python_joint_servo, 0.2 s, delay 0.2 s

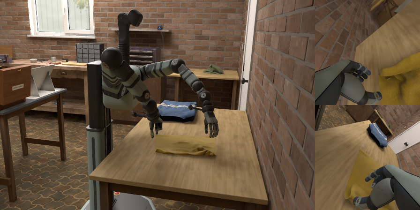R joints 165 49 -15 143 5 -16 -110, 291 -220 903, 0 -1 -100, 18 98 -1, 28, tips 12 11 104, 13 67 106, 5 36 62, -8 34 55. L joints 111 -11 44 64 13 -20 -51, 566 -142 904, 0 0 -100, -49 87 0, 44, tips 12 -11 104, 18 -67 105, 3 -68 105, -10 -68 102. Torso joints 704. Base. Camera 596 -1590 1438, -20 94 -26, 98 21 2
right.servo_j([2.882, 0.853, -0.264, 2.499, 0.091, -0.278, -1.924])
right.gripper.move(0.028)
right.move_thumb(0.012, 0.011, 0.104)
right.move_index(0.013, 0.067, 0.106)
right.move_middle(0.005, 0.036, 0.062)
right.move_ring(-0.008, 0.034, 0.055)
left.servo_j([1.933, -0.189, 0.766, 1.116, 0.233, -0.347, -0.897])
left.gripper.move(0.044)
left.move_thumb(0.012, -0.011, 0.104)
left.move_index(0.018, -0.067, 0.105)
left.move_middle(0.003, -0.068, 0.105)
left.move_ring(-0.010, -0.068, 0.102)
torso.move(0.704)
base.move(0.000, 0.000, 0.000)

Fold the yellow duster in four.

right.servo_j([2.884, 0.852, -0.266, 2.500, 0.091, -0.279, -1.925])
right.gripper.move(0.042)
right.move_thumb(0.013, 0.001, 0.105)
right.move_index(0.015, 0.079, 0.106)
right.move_middle(0.004, 0.043, 0.083)
right.move_ring(-0.009, 0.034, 0.070)
left.move_middle(0.003, -0.067, 0.105)
